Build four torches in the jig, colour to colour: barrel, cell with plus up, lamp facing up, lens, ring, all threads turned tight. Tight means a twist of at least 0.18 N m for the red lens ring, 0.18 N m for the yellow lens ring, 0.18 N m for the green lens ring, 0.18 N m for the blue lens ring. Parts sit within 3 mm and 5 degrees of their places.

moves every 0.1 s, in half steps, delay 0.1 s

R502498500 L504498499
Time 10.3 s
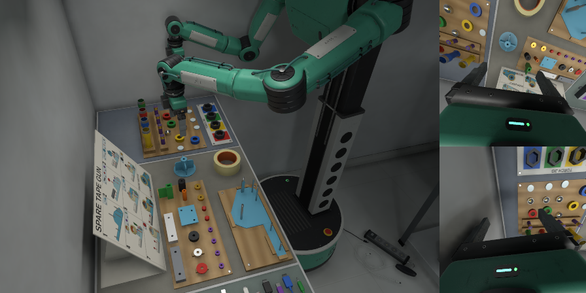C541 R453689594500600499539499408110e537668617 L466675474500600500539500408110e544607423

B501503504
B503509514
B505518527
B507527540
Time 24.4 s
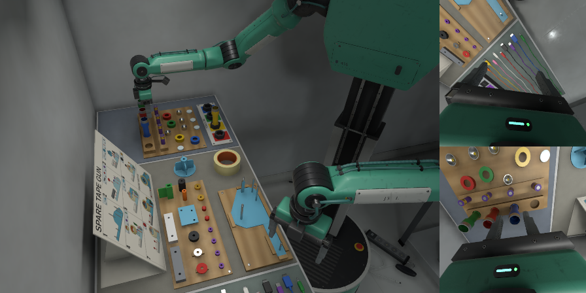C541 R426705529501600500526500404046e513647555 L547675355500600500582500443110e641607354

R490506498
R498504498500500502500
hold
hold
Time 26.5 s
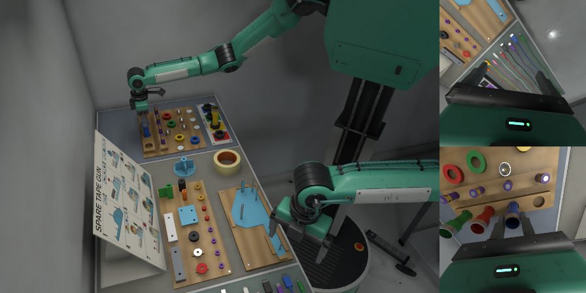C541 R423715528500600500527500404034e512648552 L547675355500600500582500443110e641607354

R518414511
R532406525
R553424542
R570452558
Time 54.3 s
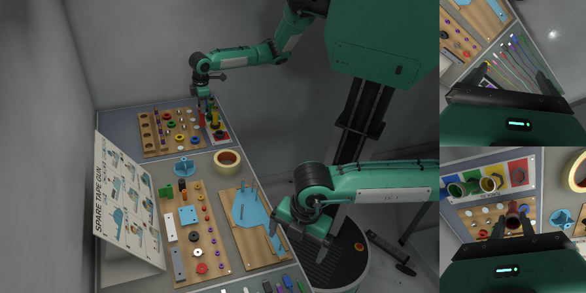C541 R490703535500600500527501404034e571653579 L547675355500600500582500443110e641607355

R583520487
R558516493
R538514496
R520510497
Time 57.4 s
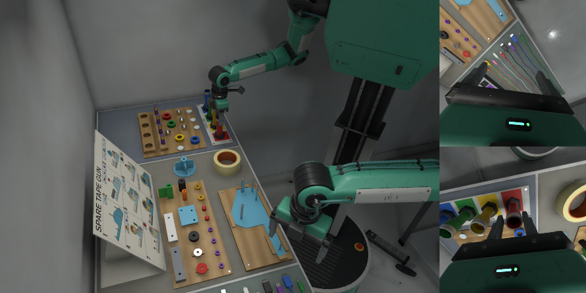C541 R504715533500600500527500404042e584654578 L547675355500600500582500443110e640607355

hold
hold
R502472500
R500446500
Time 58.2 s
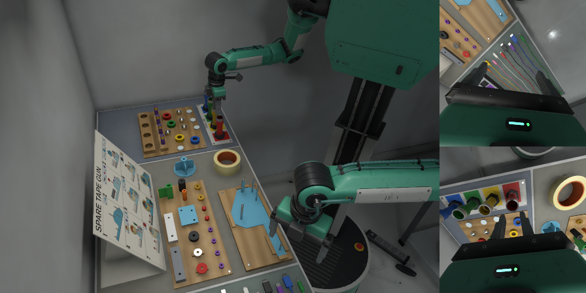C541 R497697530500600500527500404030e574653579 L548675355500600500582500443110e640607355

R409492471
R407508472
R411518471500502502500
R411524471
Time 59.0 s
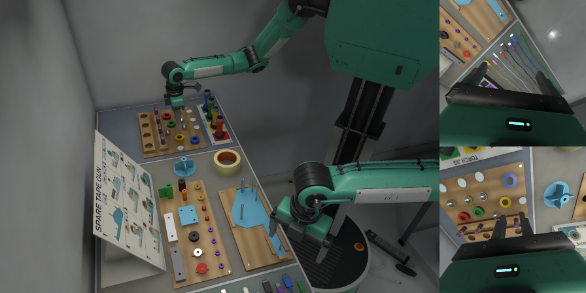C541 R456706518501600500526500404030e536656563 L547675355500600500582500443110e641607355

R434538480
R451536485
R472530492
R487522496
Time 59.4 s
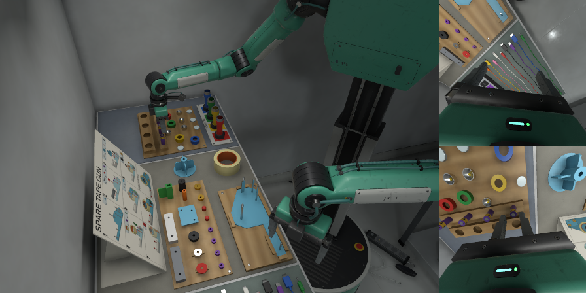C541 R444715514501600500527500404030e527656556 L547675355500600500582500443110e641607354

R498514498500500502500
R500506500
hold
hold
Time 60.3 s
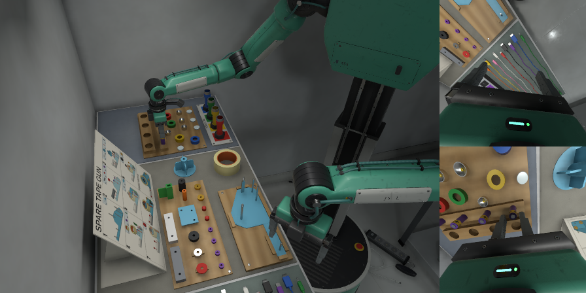C541 R443721514500600500527500404030e526657553 L547675355500600500582500443110e641607355

R502506500
hold
hold
R504496501500500500483
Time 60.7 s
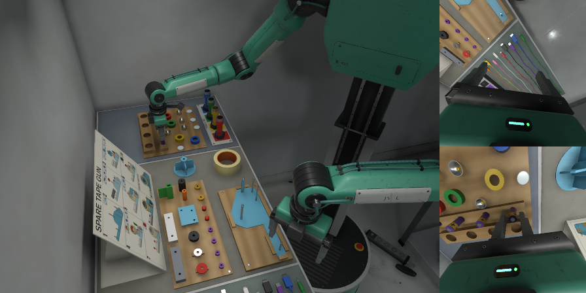C541 R443723514500600500527500404030e526657553 L547675355500600500582500443110e641607355

hold
R502498500
hold
R504484499
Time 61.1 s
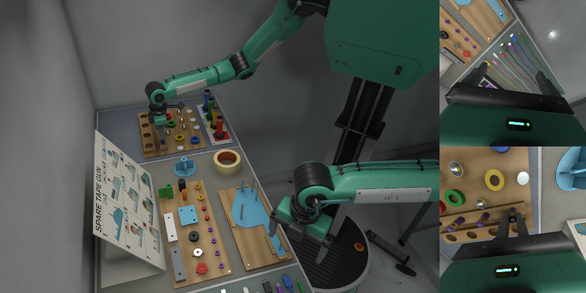C541 R443723514500600500527500404017e526657553 L547675355500600500582500443110e641607355

R504456501500500500493
R519432505500500500504
R547422513
R572426519e549502541
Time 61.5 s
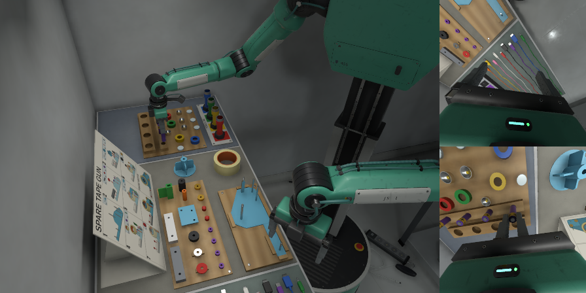C541 R447710515500600500527500404017e529656559 L547675355500600500582500443110e641607355

R589438525
R597450528
R600460529
R602466531
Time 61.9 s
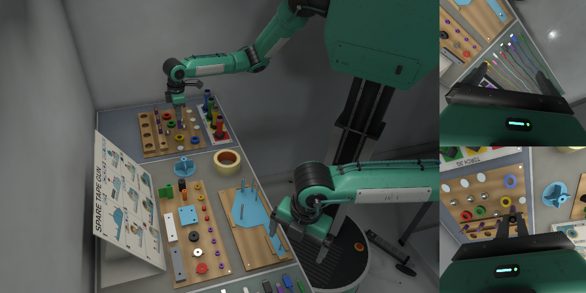C541 R467699521499600500526501403017e545656569 L548675355500600500582500443110e641607355

R602470531
R604472533e574470561
R606474532500498498500e577462565
R600482529498498498500e580472544
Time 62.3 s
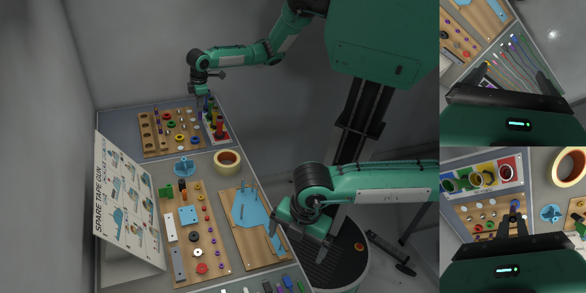C541 R489692528499600501527501404017e563651581 L547675355500600500582500443110e641607355

R587492525
R566504518
R540514512
R521516507
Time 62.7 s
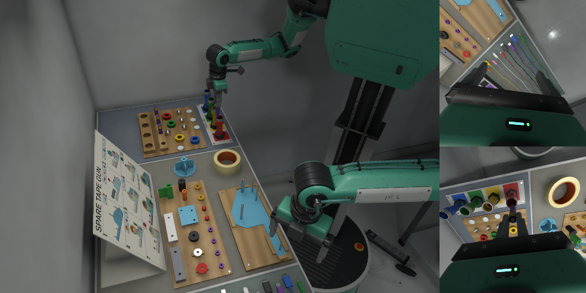C541 R503693532500600500527500404017e578648585 L548675355500600500582500443110e640607355

R509510505
R504504501
hold
hold
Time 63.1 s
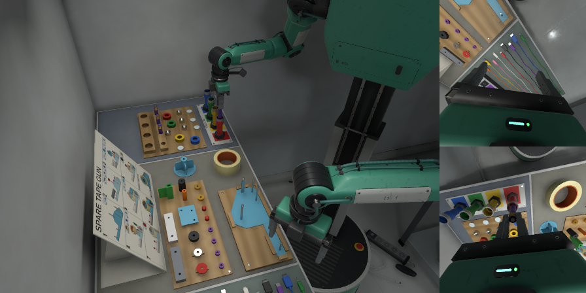C541 R504695532500600500527500404017e580648585 L547675355500600500582500443110e640607355

hold
R502500502
hold
R502504502
R502508502
R502510502
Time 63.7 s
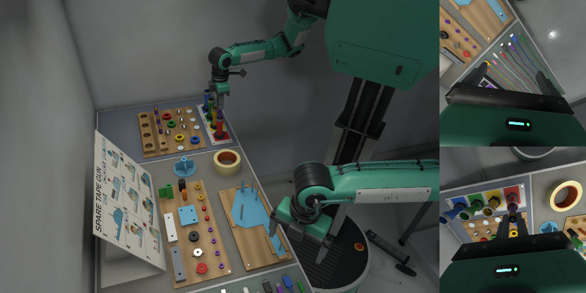C541 R504696532500600500527500404017e580648585 L547675355500600500582500443110e640607355

R502508502
R504508501
R504508499
R502510500
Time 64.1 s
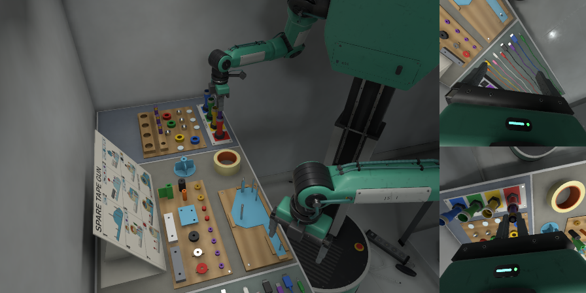C541 R504698532500600500527500404017e580648584 L547675355500600500582500443110e640607355

R502510502
R502510502
R502508502
R502508500
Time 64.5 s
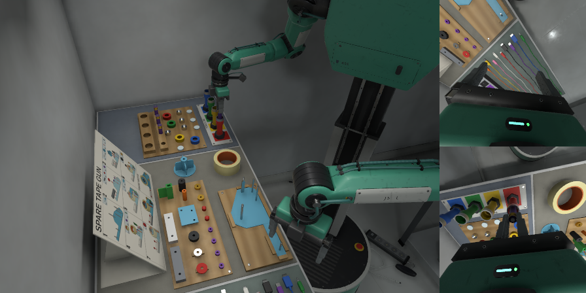C541 R504701532500600500527500404017e581648584 L547675355500600500582500443110e640607355

R504508499
R504508501
R502508502
R502510502
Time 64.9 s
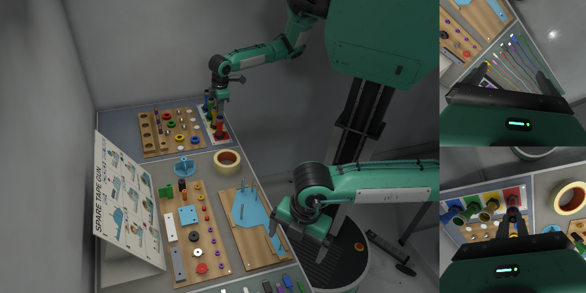C541 R504703532500600500527500404017e581649583 L547675355500600500582500443110e640607355

R502510500
R504508499
R504508501
R502510502
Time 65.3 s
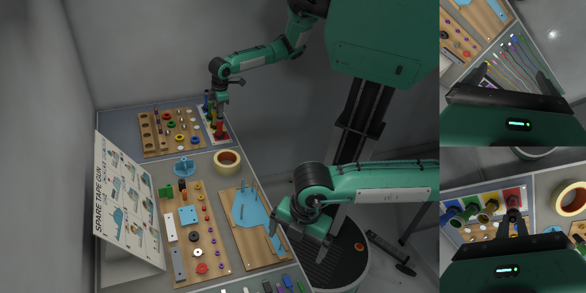C541 R504706532500600500527500404017e581649583 L547675355500600500582500443110e640607355

R502510502
R502506500500500500510
R502502500500500500509
hold
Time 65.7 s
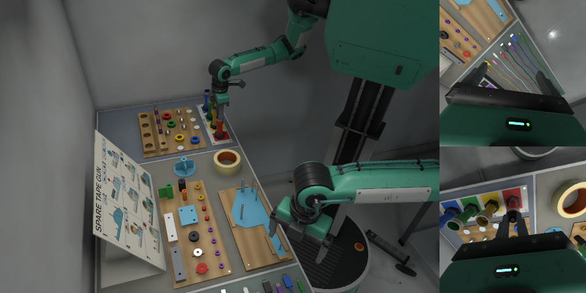C541 R504708532500600500527500404027e581650582 L547675355500600500582500443110e640607355

hold
hold
hold
hold
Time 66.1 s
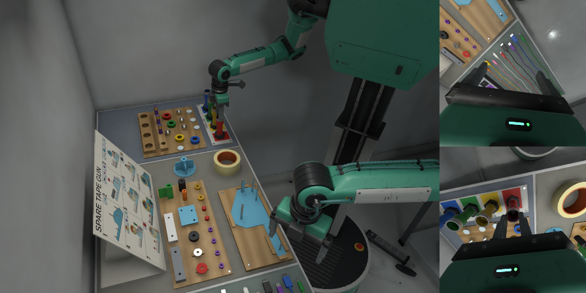C541 R504708532500600500527500404026e581650582 L547675355500600500582500443110e640607355

R500472500
R488448500500500500504
R456454501
R423472500
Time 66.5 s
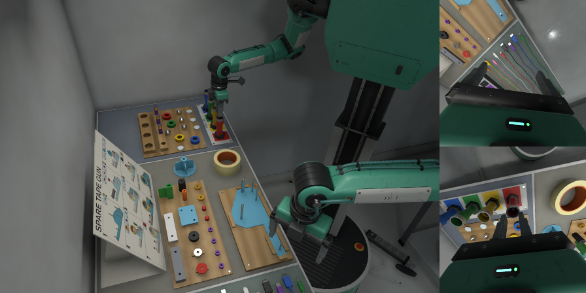C541 R501701532500600500527500404030e576649583 L548675355500600500582500443110e640607355

R405496498
R400516497
R401524499500502502500
R403526501
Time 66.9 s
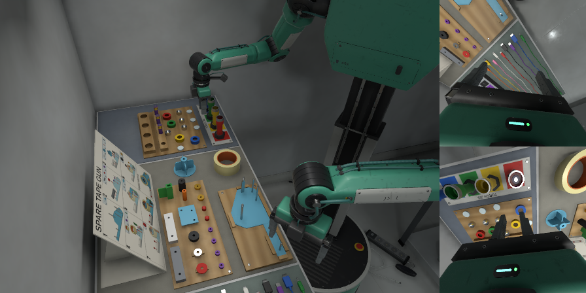C541 R480702532501600500527500404030e557652579 L547675355500600500582500443110e640607355

R403526501
R403524499
R403526499
R405526500
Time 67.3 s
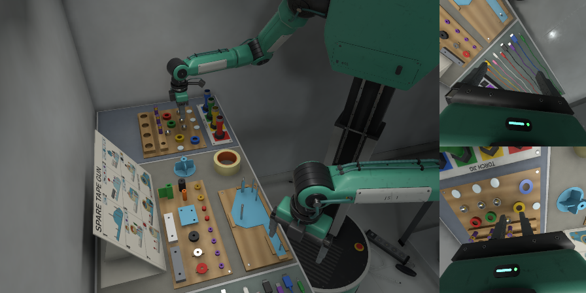C541 R458709532501600500526499403030e538652572 L547675355500600500582500443110e641607355

R417524501
R436520502
R458518502
R476514500
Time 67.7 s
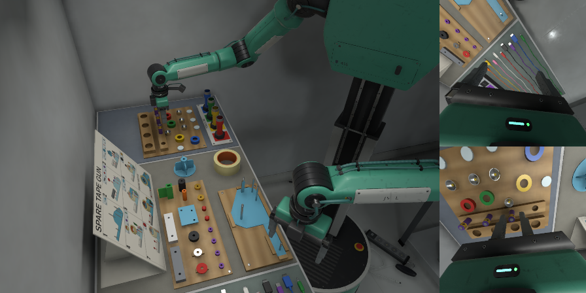C541 R441715532501600499526499404030e526650565 L547675355500600500582500443110e641607354

R490508500
R496504501
hold
hold
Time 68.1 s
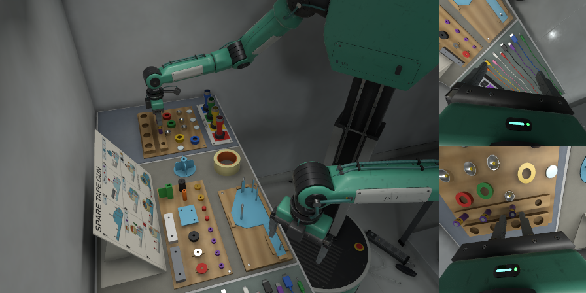C541 R438717532500600500527500404030e524650563 L547675355500600500582500443110e641607354

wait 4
R504496499
hold
R504498501
R504498501
R504500499
R502512502
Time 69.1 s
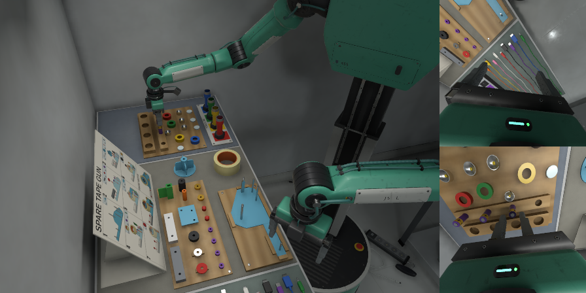C541 R438717532500600500527500404030e525650563 L547675355500600500582500443110e641607355

R502526502
R502524500
R502516500
R504506501
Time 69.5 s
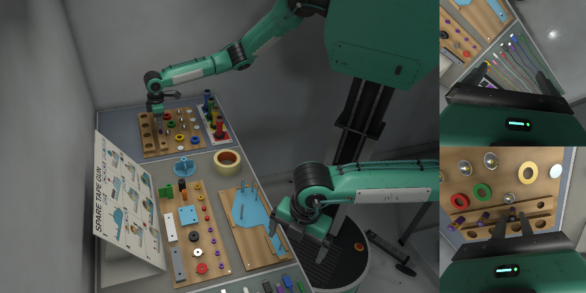C541 R438723532500600500527500404030e524651561 L547675355500600500582500443110e641607355

R504500501
hold
R502498502500500502483
hold
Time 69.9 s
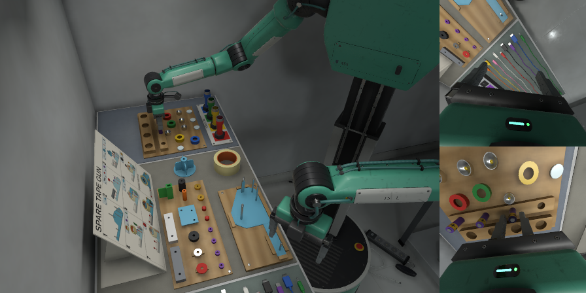C541 R438723532500600500527500404026e525651562 L547675355500600500582500443110e641607355

hold
R504496499500502500493
R504492499
R504470501
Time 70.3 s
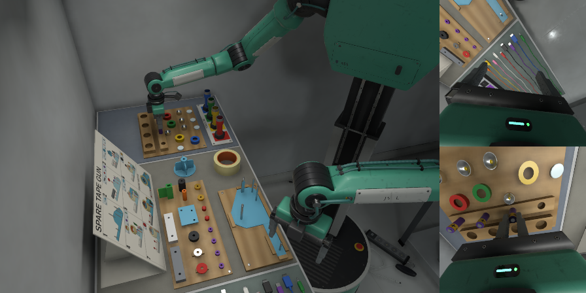C541 R438723532500600500526500403017e525651562 L547675355500600500582500443110e641607355

R509444503500498500500
R531424507
R559420515
R580430522
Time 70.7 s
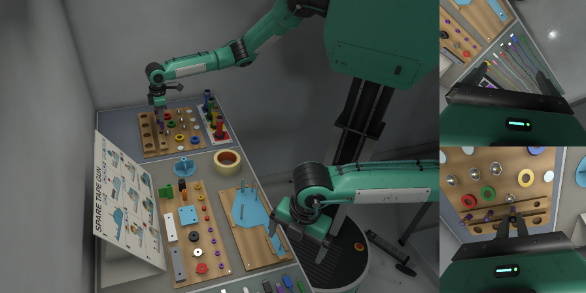C541 R444708534499600500526500404017e531649570 L547675355500600500582500443110e641607354

R593446526500500498500
R597458528
R600464529
R604468531
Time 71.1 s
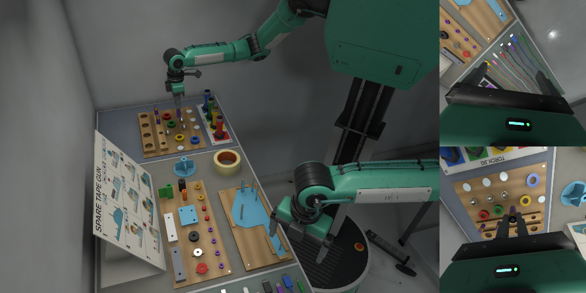C541 R465698540499600500526500403017e548648580 L547675355500600500582500443110e641607355

R604470531
R604472531
R602478531500498498500
R591488529
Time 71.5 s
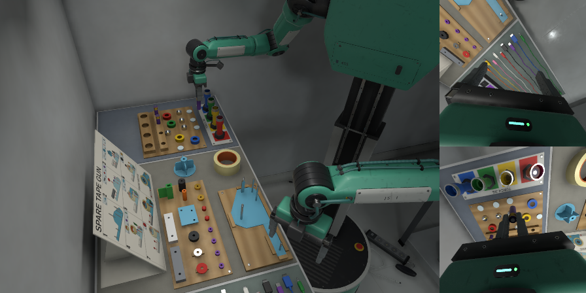C541 R487692546499600500526500404017e569645587 L547675355500600500582500443110e641607355

R577498525
R553508516
R529514508
R515514504
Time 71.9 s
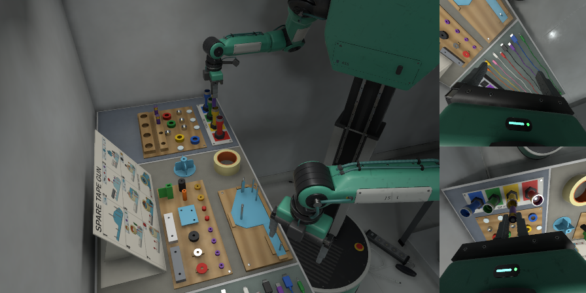C541 R499693550500600500527500404017e582643589 L548675355500600500582500443110e640607355

R506508501
R504502501
hold
hold
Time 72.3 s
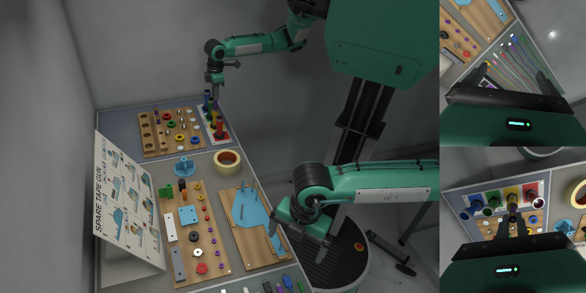C541 R499695550500600500527500404017e583643589 L547675355500600500582500443110e640607355

hold
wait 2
R502500502
R502504502
R502508502
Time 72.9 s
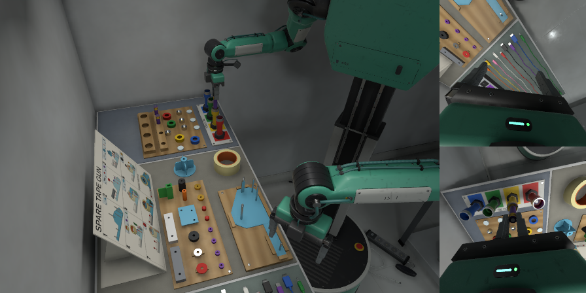C541 R499695550500600500527500404017e583643588 L547675355500600500582500443110e640607355

R502510502
R502510502
R504508499
R504508499
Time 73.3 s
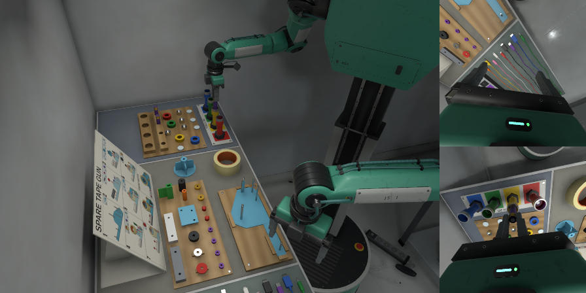C541 R499698550500600500527500404017e583644588 L547675355500600500582500443110e640607355

R504508501
R502510502
R502510500
R502508500
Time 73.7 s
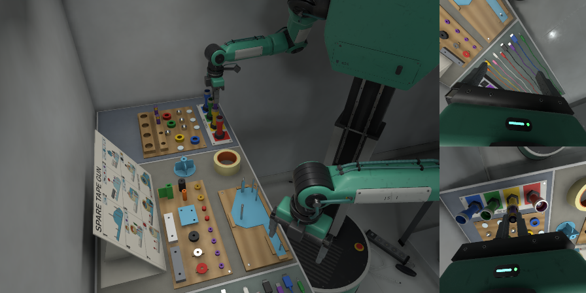C541 R499700550500600500527500404017e583644587 L547675355500600500582500443110e640607355

R502508502
R504508501
R504508501
R502510502
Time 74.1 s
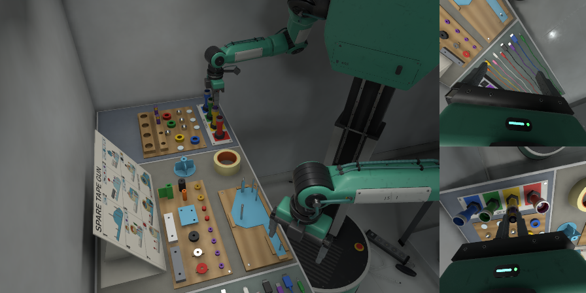C541 R499703550500600500527500404017e584645587 L547675355500600500582500443110e640607355

R502510500
R502510500
R504508499
R504508501
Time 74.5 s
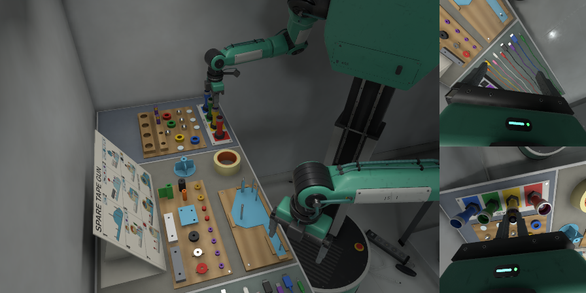C541 R499705550500600500527500404017e584645586 L547675355500600500582500443110e640607355

R502508502
R502508500
R502506500500500500510
R502502502500500500509
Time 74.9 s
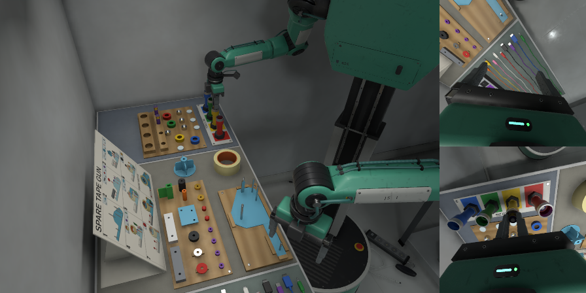C541 R499708550500600500527500404023e584646586 L547675355500600500582500443110e640607355

hold
hold
hold
hold
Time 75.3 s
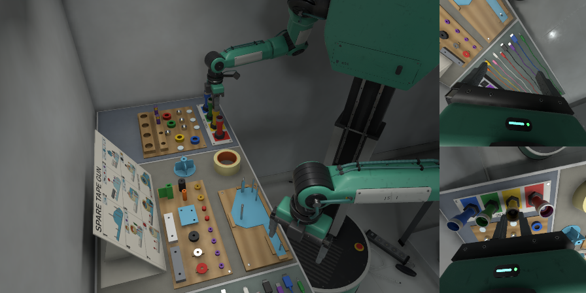C541 R499708551500600500527500404026e584646586 L547675355500600500582500443110e640607355

hold
R498472500e496502499
R488450500500500500504e484498502
R455454499e450502504
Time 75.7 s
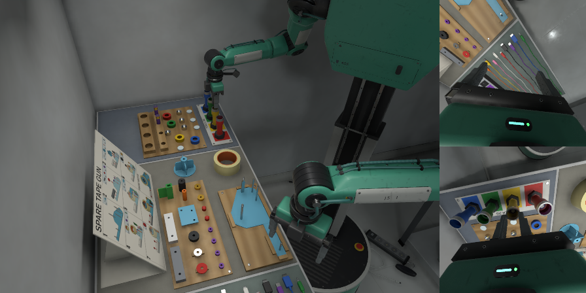C541 R497701550500600500527500404030e583646586 L548675355500600500582500443110e640607355

R423472498e417506499
R405496498500502500500e405510490
R399516499
R401526499500500502500
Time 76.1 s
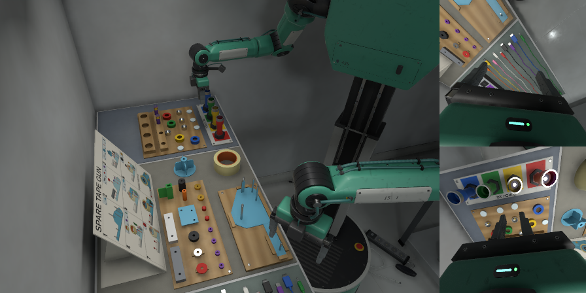C541 R478702550501600500526500403030e563647584 L547675355500600500582500443110e640607355

R403524501
R405524500
R403524501
R403526501
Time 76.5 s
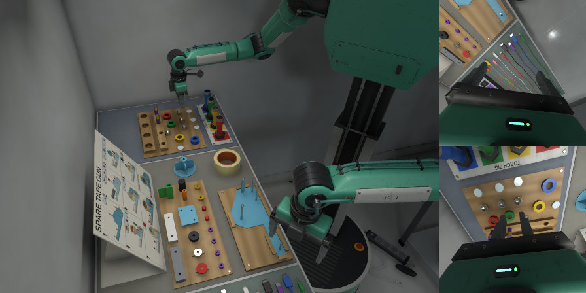C541 R453709550500600500526500404030e543648578 L547675355500600500582500443110e641607355

R405526500
R417524501500502502500
R433522500
R458518500
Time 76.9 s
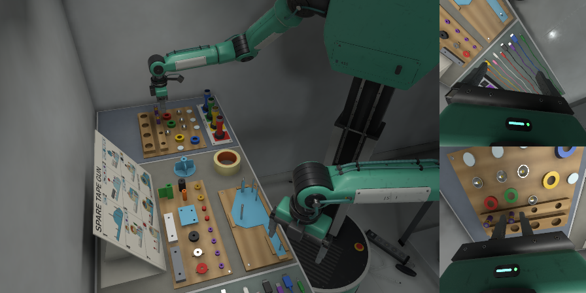C541 R437715550501600500526500403030e526646570 L547675355500600500582500443110e641607355

R476514502
R490508502
R498504500
hold
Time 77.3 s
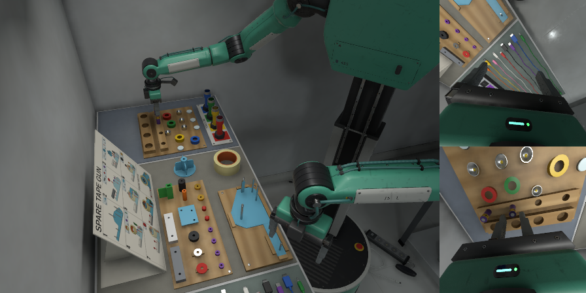C541 R433717550500600500526500403030e523646567 L547675355500600500582500443110e641607355

hold
hold
R504514501
R502528502
R502526502
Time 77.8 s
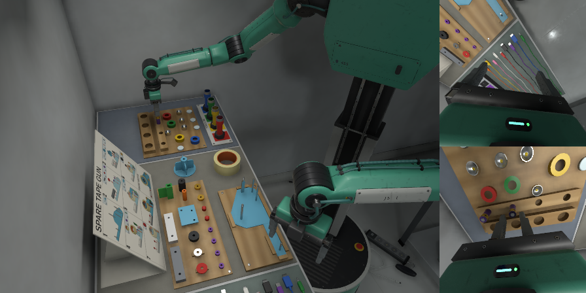C541 R433720550500600500526500403030e522646566 L547675355500600500582500443110e641607355

R502516500
hold
hold
R504496501500500502483
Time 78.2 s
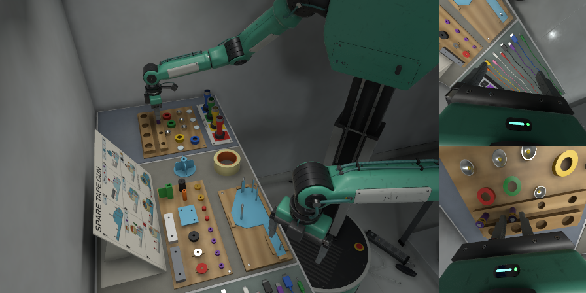C541 R433723550500600500526500403030e522647565 L547675355500600500582500443110e641607355

hold
R502498502500500500500
hold
R502492500
